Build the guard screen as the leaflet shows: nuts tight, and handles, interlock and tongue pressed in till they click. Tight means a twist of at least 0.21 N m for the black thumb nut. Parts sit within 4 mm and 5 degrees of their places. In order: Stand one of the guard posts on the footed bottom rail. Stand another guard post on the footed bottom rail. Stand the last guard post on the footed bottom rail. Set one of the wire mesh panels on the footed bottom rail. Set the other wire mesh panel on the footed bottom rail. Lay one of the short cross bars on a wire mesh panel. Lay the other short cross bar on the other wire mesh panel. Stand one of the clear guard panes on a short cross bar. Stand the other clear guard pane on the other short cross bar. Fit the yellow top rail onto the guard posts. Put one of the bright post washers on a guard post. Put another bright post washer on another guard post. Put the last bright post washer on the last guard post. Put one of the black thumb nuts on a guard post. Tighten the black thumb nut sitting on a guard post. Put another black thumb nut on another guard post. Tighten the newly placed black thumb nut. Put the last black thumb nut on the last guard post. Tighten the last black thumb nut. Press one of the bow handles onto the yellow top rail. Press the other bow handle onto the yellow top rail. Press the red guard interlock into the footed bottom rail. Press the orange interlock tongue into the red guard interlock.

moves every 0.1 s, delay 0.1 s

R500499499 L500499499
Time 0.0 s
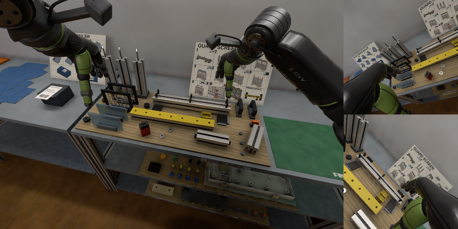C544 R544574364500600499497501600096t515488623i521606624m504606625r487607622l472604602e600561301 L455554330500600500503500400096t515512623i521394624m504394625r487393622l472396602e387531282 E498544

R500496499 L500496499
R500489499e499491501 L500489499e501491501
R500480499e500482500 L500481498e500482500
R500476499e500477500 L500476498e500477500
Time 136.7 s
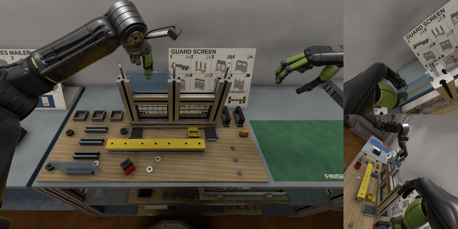C549 R585570341468594512412466534053t515513624i523581625m506580625r490540566l479539560e630553259 L479581367500600500505500400003t515463625i525446627m507444625r490457556l478458551e414554308 E500549

L498509498
L498505498
hold
hold
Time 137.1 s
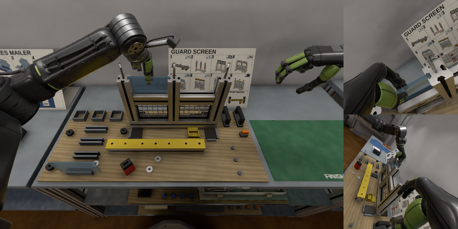C549 R585570341468594512412466534053t515513624i523581625m506580625r490540566l479539560e630553259 L478586367502600501505501400003t515463625i525446626m507445625r490457556l478458551e413557308 E500549

Lt501492498i499504499m499503499
Lt500500501i500501500m500501500
Lt500502500i500498500m500498500
L499500499t500504500i500493501m500496500
Lt500508499i500487500m500491500r500501502l500501501
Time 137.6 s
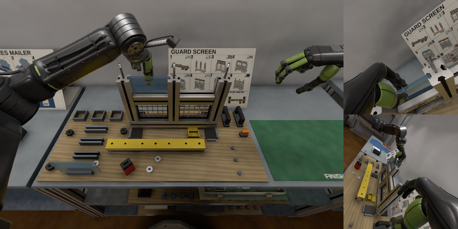C549 R585570341468594512412466534053t515513624i523581625m506580625r490540566l479539560e630553259 L478586368501600500505500400007t515466625i525445627m507443626r490457556l478458551e413557308 E500549

Lt500507499i499490499m500493500r500502506l501503503
Lt500502499i499496498m500496500r500502506l500501504
Lt500499500r500503504l500501503
L499490498t500499500m500499500r500501504l501501505
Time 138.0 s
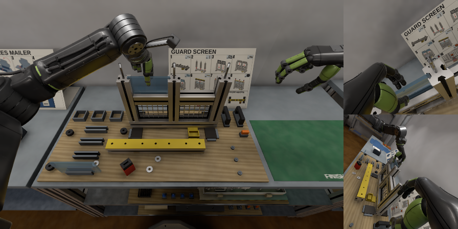C549 R585570341468594512412466534053t515513624i523581625m506580625r490540566l479539560e630553259 L478586367501600500505500400021t515472624i524435626m507436626r490459561l478460554e413557308 E500549

L498475497r500499503
L493471486r500499503l501500504
L486480468500501500500e480491491
L478494456r500500501e471497485
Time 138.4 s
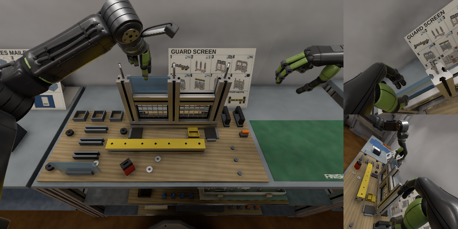C549 R585571341468594511412466534053t515513624i523581625m506580625r490540566l479539560e629553259 L476577361501600501505501400021t515471624i524435625m507435626r490460565l479461559e409553306 E500549

L473505453500501500500
L468515458
L464522465499501501500
L461525471
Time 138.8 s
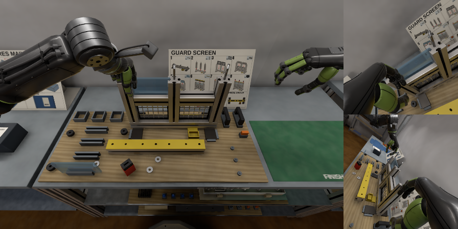C549 R585572341468594512412466534053t515513624i523581625m506580625r490540566l479539560e630553259 L465582345501600501504501400021t515471624i524435625m507435626r490460566l479461560e398556299 E500549

L459527476499501500500
L457528480499501500500
L456529482
L457529481500501500500
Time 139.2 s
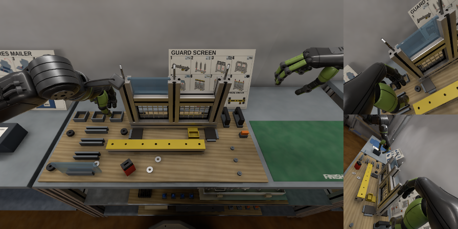C549 R585572341468594512412466534053t515513624i523581625m506580625r490540566l479539560e630553259 L445596335501600500502500400021t515471624i524435625m507435626r490460566l479461560e378562276 E500549

L458528479
L459526476500501501500
L460525473
L462525471500501500500
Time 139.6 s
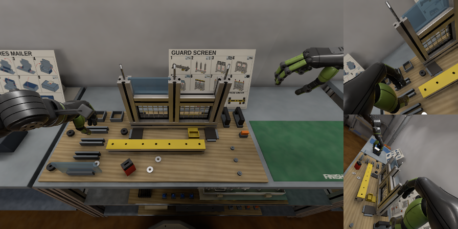C549 R585572341468594512412466534053t515513624i523581625m506580625r490540566l479539560e630553259 L428607325500600500501500400021t515471624i524435625m507435626r490460566l479461560e368559252 E500549

L464525469500501500500
L467525470e496479454
L473524473500501500500
L481523480
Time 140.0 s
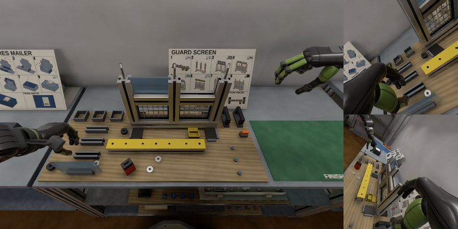C549 R585570342468594511412466534053t515513624i523581625m506580625r490540566l479539560e630553260 L414617312500600500499500400021t515471624i524435625m507435626r490460566l479461560e366548232 E500549

L490521488
L496516495
L499508499
hold
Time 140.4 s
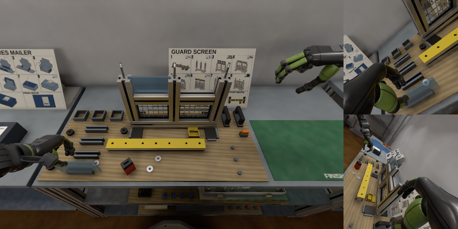C549 R585570342468594512412466534053t515513624i523581625m506580625r490540566l479539560e630553260 L411624309500600500499500400021t515471624i524435625m507435626r490460566l479461560e366547230 E500549

hold
hold
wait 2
L501499500
hold
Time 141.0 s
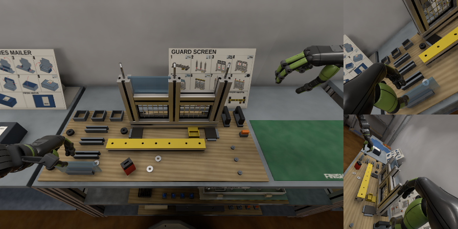C549 R585570342468594512412466534053t515513624i523581625m506580625r490540566l479539560e630553260 L412624309500600500499500400021t515471624i524435625m507435626r490460566l479461560e366547231 E500549

hold
hold
L500508499
L500517499500501501500
L500519499
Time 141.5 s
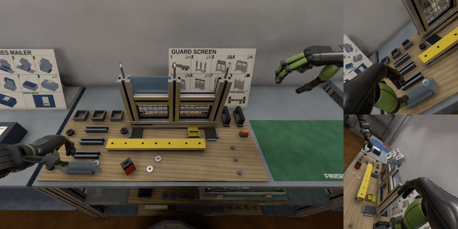C549 R585570342468594512412466534053t515513624i523581625m506580625r490540566l479539560e630553260 L412627309500600500499500400021t515471624i524435625m507435626r490460566l479461560e366548232 E500549

L500515499500500500500
L500512499
L500509499
hold
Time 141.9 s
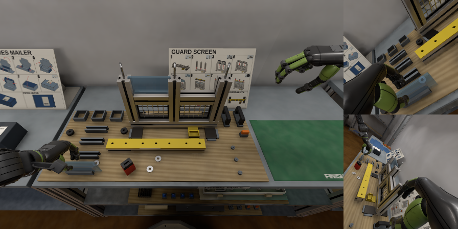C549 R585570342468594512412466534053t515513624i523581625m506580625r490540566l479539560e630553260 L412633309499600500498500400021t515471624i524435625m507435626r490460566l479461560e366551235 E500549

L500501499
hold
Lt500495500i500505500m500506500
hold
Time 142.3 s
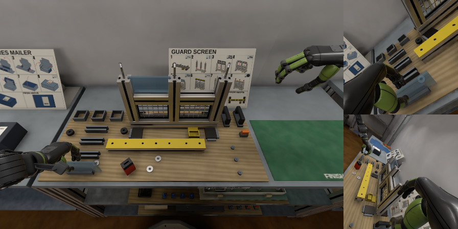C549 R585570342468594512412466534053t515513624i523581625m506580625r490540566l479539560e630553260 L412634309499600500498500400020t515471624i524435625m507435626r490460566l479461560e365551235 E500549

Li500505500m500506500
Lt500496500i500505500m500506500
Lt500496500i500505500m500506500
Lt500496500i500506500m500506500
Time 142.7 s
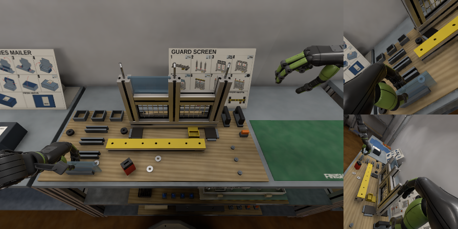C549 R585570342468594512412466534053t515513624i523581625m506580625r490540566l479539560e630553260 L412634309499600500498500400007t515465624i524442626m507443626r490460566l479461560e365551235 E500549

Lt500501500i500506500m500501499
Lt500498499i499501499m499503498
Lt500491498i499502499m499504498r500500499l500500499
Lt501485496i499503498m499506498r500500497l500500497
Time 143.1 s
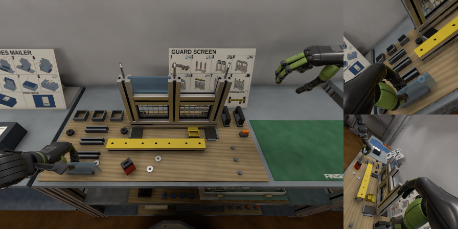C549 R585570342468594512412466534053t515513624i523581625m506580625r490540566l479539560e630553260 L412634309499600500498500400005t515466625i524445626m506446625r490460566l479461559e365551235 E500549

L499499499t501484495i499505498m500507497
Lt501486495i498506497m500508496r500500497l501500497
Lr500500497l501499498
Lm499508496l501499498
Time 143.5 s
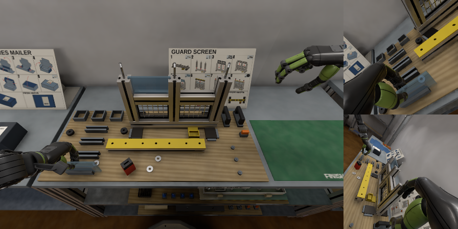C549 R585570342468594512412466534053t515513624i523581625m506580625r490540566l479539560e630553260 L412634309499600500498500400003t515464624i523445625m507446626r490460561l479460555e365551235 E500549

Li499506498r500500497l500500498
hold
Lr500499497l500500498
L500494499
L500485499
L502474503t501487496r499499498l500499499
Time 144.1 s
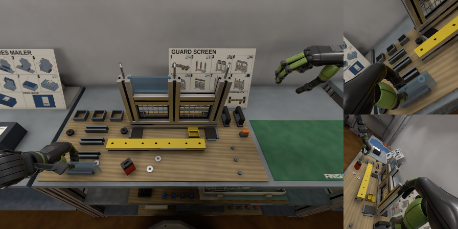C549 R585570342468594512412466534053t515513624i523581625m506580625r490540566l479539560e630553260 L412633309499600500498500400003t515464624i523445625m507446626r490459558l479460553e366550234 E500549

L506466510
L516464517
L529468521r500498499l500499499
L539473521
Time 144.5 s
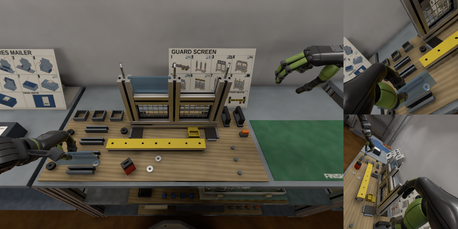C549 R585570342468594512412466534053t515513624i523581625m506580625r490540566l479539560e630553260 L417619315499600500498500400003t515464624i523445625m507446626r490458556l478459552e366552239 E500549

L543476519e507524549
L545477515e512521553
L547477512e518517557
L548478509e523514558
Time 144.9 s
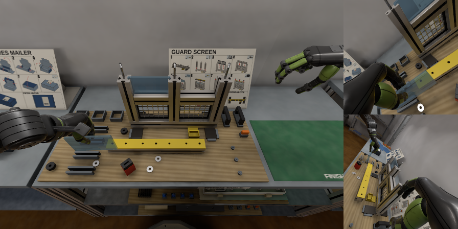C549 R585571342468594512412466534053t515513624i523581625m506580625r490540566l479539560e630553260 L433611322499600500498500400003t515464624i523445625m507446626r490457556l478458551e368560255 E500549

L548478509
L547478509
L547477508
L547477508
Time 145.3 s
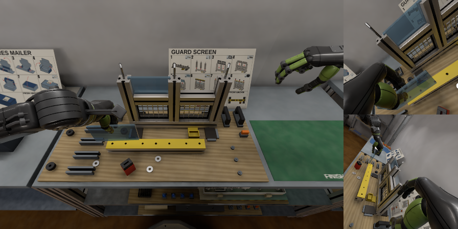C549 R585571341468594512412466534053t515513624i523581625m506580625r490540566l479539560e630553260 L453602327499600500499500400003t515464624i523445625m507446626r490457556l478458551e380565280 E500549

L547477508
L547477508e546487540
L547477508500500501500e544472535
L546476510e543461529
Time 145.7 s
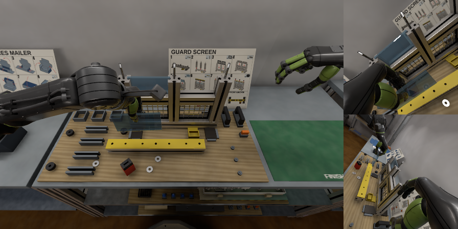C549 R585571341468594512412466534053t515513624i523581625m506580625r490540566l479539560e630553259 L476592331499600500499500400003t515464624i523445625m507446626r490457556l478458551e405559303 E500549

Re499503502 L545476511e543459522
L544476511e544463516
Re500499502 L544474512501500500500e546472513
L543474514e547479510
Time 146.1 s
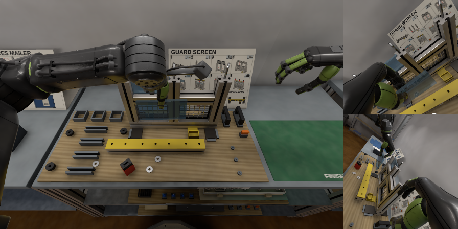C549 R585571341468594512412466534053t515513624i523581625m506580625r490540566l479539560e630554259 L494583336498600499499499400003t515464625i523445625m507446626r490457556l478458551e419546310 E500549

L541473517501500500500e544470504
L538473521501500501500e542470500
L535471524
L530470529
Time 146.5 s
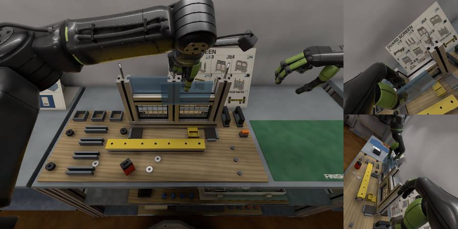C549 R585571341468594511412466534053t515513624i523581625m506580625r490540566l479539560e629553259 L514570346496600500499500400003t515464625i523445625m507446626r490457556l478458551e442532312 E500549

L524471534500500500500e539483494
L516476537e533477490
L507483537501500500500e526480490
L500493530e518493495
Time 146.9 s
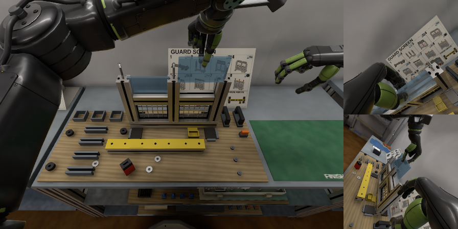C549 R585571341468594512412466534053t515513624i523581625m506580625r490540566l479539560e629553259 L524560361495600499499499400003t515464625i523445625m507446626r490457556l478458551e456524308 E500549

L497506517
L497512507
L497507501
L498501499501500500500
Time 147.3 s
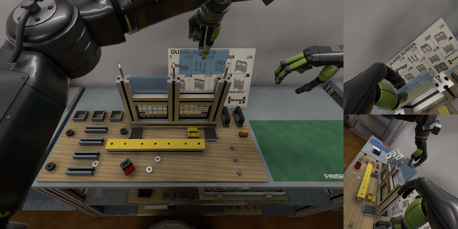C549 R584571341468594511412466534053t515513624i523581625m506580625r490540566l479539560e629553259 L524562368495600500499500400003t515464625i523445625m507446626r490457556l478458551e457526309 E500549

Lt500487496i499505499m499509496
hold
hold
hold
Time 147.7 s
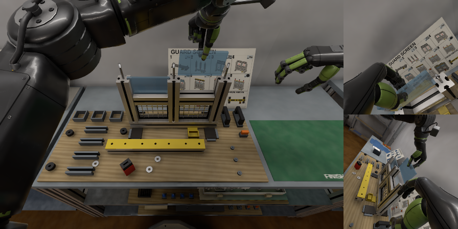C549 R585571341468594512412466534053t515513624i523581625m506580625r490540566l479539560e629553259 L524563368495600500499500400003t515464625i523445626m507446626r490457556l478458551e457526309 E500549

L497498498
hold
hold
hold
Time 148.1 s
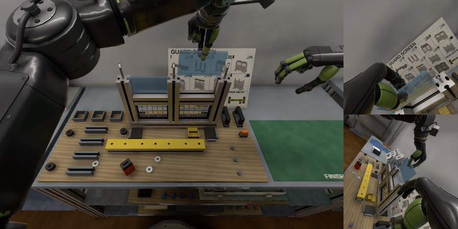C549 R585571341468594512412466534053t515513624i523581625m506580625r490540566l479539560e629553259 L524563368495600500499500400003t515464625i523445626m507446626r490457556l478458551e457526309 E500549

L498502499500504499500
L498506499501507498500
hold
L498501499
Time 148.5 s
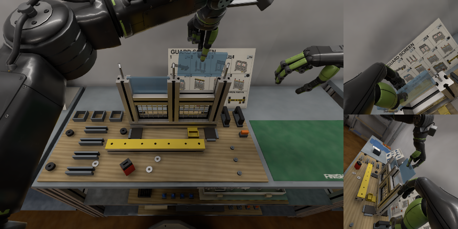C549 R585571341468594512412466534053t515513624i523581625m506580625r490540566l479539560e629553259 L523564368496600501493501400003t515464625i523445626m507446626r490457556l478458551e454527310 E500549

L499499498500501500500
hold
hold
L499501498
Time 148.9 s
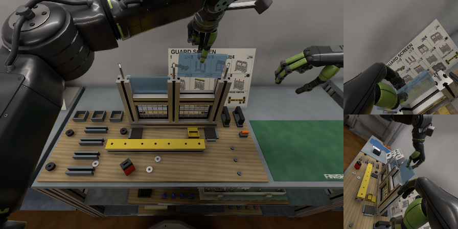C549 R585571341468594512412466534053t515513624i523581625m506580625r490540566l479539560e629553259 L523565368496600501492501400003t515464625i523445626m507446626r490457556l478458551e454527310 E500549

L499503499
L500503499
L501501499
L501500498
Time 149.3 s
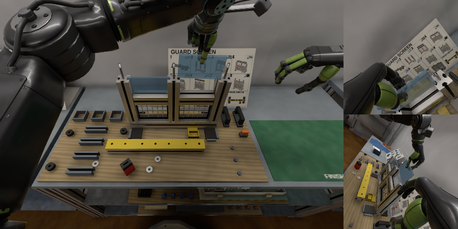C549 R585571341468594512412466534053t515513624i523581625m506580625r490540566l479539560e629553259 L524566368496600501492501400003t515464625i523445626m507446626r490457556l478458551e454528310 E500549

hold
hold
hold
L498500499500500499500
L498502499
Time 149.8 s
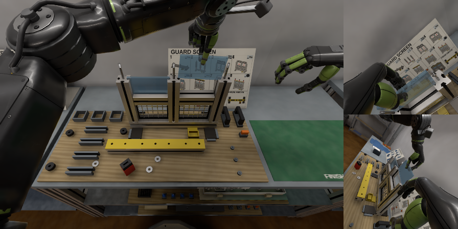C549 R585571341468594512412466534053t515513624i523581625m506580625r490540566l479539560e629553259 L524567368496600501492501400003t515464625i523445626m507446626r490457556l478458551e454529310 E500549

L498503499500500499500
L499503499
L499503498
L498502498
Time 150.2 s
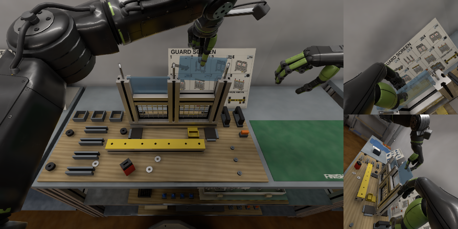C549 R585571341468594512412466534053t515513624i523581625m506580625r490540566l479539560e629553259 L524568368498600501492501400003t515464625i523445626m507446626r490457556l478458551e453530311 E500549

hold
L498499499
Lt499487495m499508496
hold
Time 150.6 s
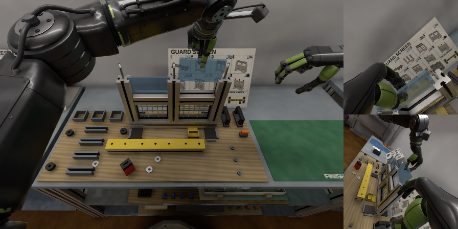C549 R585571341468594512412466534053t515513624i523581625m506580625r490540566l479539560e629553259 L524569368498600501492501400003t515464625i523445626m507446626r490457556l478458551e453530311 E500549

L499500498
L498508498500500499500
L497518499
L497525499500500498500
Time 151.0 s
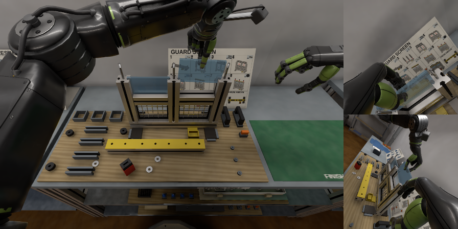C549 R585571341468594512412466534053t515513624i523581625m506580625r490540566l479539560e629553259 L524572368498600501492501400003t515464624i523445626m507446626r490457556l478458551e452532312 E500549

L497527498500500498500e494512503
L497523498500500498500
L498517499500500498500
L498512498
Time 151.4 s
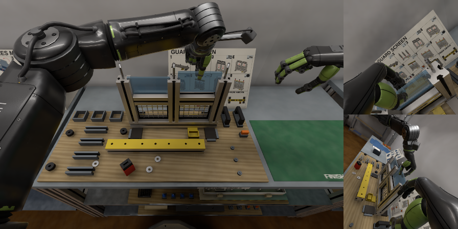C549 R585571341468594512412466534053t515513624i523581625m506580625r490540566l479539560e629553259 L523583368501600501492501400003t515464624i523445626m507446626r490457556l478458551e449537313 E500549

L498509498
hold
hold
hold
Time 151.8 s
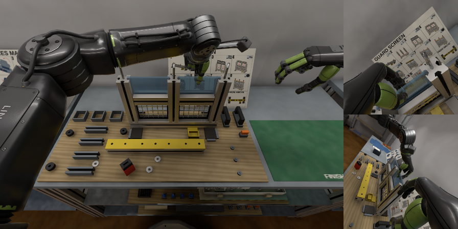C549 R585571341468594512412466534053t515513624i523581625m506580625r490540566l479539560e629553259 L523587368502600501492501400003t515464624i523445626m507446626r490457556l478458551e448539313 E500549

R487509498499506499500t500498500i500502500m500503500 L499500499t499490497i500504498m499506497
R475520497497512498500 Lt500497499i500501499m500502499
R468526495496515497500t500498500 Lt500501500i500499500m500499500
R466527495496517497500 Lt500503500i500497500m500497500
